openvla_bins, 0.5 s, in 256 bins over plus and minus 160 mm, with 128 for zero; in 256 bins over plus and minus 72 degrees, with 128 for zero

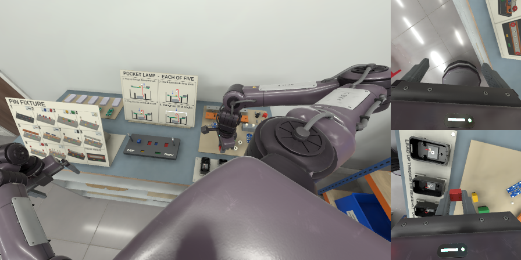R 122 83 689, 0 61 79, -16 -78 61, 23. L -517 202 571, 0 62 79, 65 -60 47, 110. Base. Head -49 52. Camera 681, 0 -62 -79

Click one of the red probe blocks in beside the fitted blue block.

36 125 118 128 134 136 0 128 128 128 128 128 128 255 128 128 128 128 128
